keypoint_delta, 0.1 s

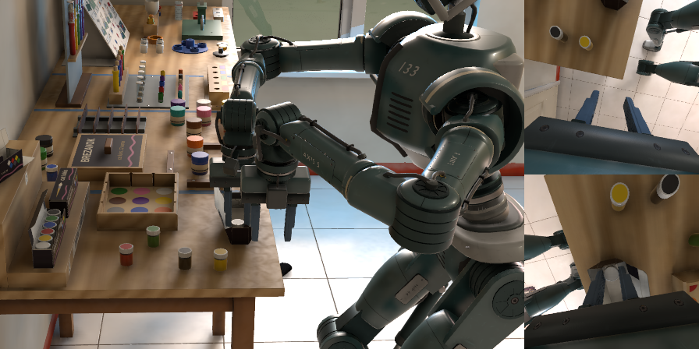R -20 734 1465, 1 99 -11, -100 0 -8, 25. L 41 656 1263, -2 99 13, 100 1 7, 44. Base. Camera 780, 2 40 92, 100 -4 0

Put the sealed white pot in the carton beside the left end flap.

R500503498495500501504500501 L500500500
